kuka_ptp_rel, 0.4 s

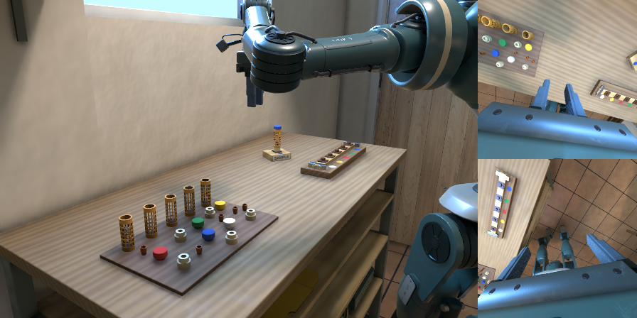R joints 115 35 -86 103 -65 103 -108, 399 -120 376, 0 0 -100, 0 -100 0, 110. L joints 108 113 -87 117 -87 110 -120, 234 518 259, 1 -1 -100, 83 -56 1, 30. Torso joints 479. Base. Camera -690 648 392, 95 -9 -29, -10 -100 0

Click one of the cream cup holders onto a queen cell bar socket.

R: PTP_REL {A1 0.11, A2 -0.12, A3 0.05, A4 -0.19, A5 0.10, A6 0.13, A7 -0.02}
L: PTP_REL {A1 -14.82, A2 11.01, A3 4.05, A4 -7.84, A5 -0.38, A6 -10.90, A7 -5.53}
SET_torso({t1 -1.2})
